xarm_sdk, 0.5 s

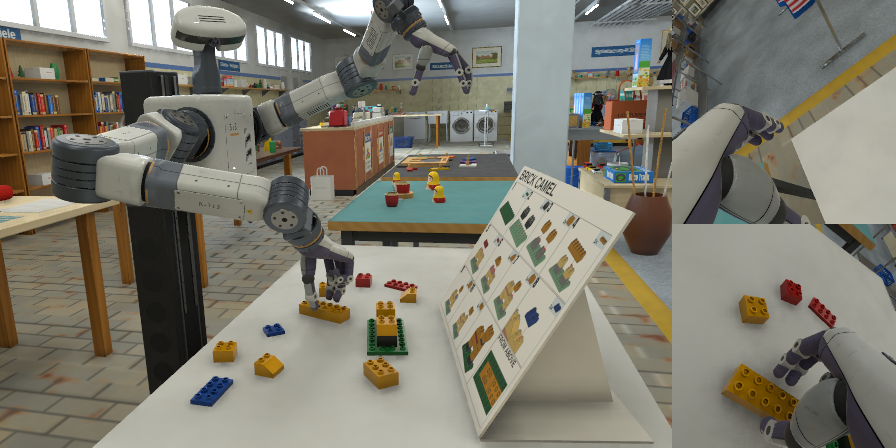R 446 -378 35, 0 0 -100, 37 93 0, 40, tips 15 19 124, 24 74 125, 6 74 125, -10 40 66, -21 39 60. L 629 -11 409, 0 0 -100, -100 0 0, 96, tips 15 12 123, 21 -106 124, 4 -106 125, -13 -107 122, -28 -104 102. Base. Camera 715 -1287 383, -25 94 -22, 97 25 -4
right.set_servo_cartesian([445.8, -378.4, 35.1, -179.9, 0.2, 158.3])
right.set_gripper_position(352)
right.move_thumb(15.0, 19.1, 124.4)
right.move_index(23.5, 73.7, 125.4)
right.move_middle(6.0, 74.0, 125.4)
right.move_ring(-9.5, 40.4, 66.0)
right.move_little(-20.9, 38.7, 60.0)
left.set_servo_cartesian([629.3, -10.7, 408.6, -180.0, 0.0, -90.0])
left.set_gripper_position(850)
left.move_thumb(15.1, 12.0, 123.1)
left.move_index(21.1, -105.7, 124.2)
left.move_middle(4.0, -106.2, 125.3)
left.move_ring(-12.5, -106.9, 121.5)
left.move_little(-28.1, -104.4, 102.2)
base.move(0.0, 0.0, 0.0)

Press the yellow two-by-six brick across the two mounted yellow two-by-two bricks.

right.set_servo_cartesian([445.4, -378.5, 21.6, -179.8, 0.3, 158.3])
right.set_gripper_position(126)
right.move_thumb(15.1, 22.2, 124.5)
right.move_index(23.5, 63.4, 125.5)
right.move_middle(6.0, 67.2, 125.7)
right.move_ring(-9.5, 40.5, 65.5)
right.move_little(-20.7, 38.6, 60.0)
left.set_servo_cartesian([629.5, -10.7, 408.5, -180.0, 0.0, -90.0])
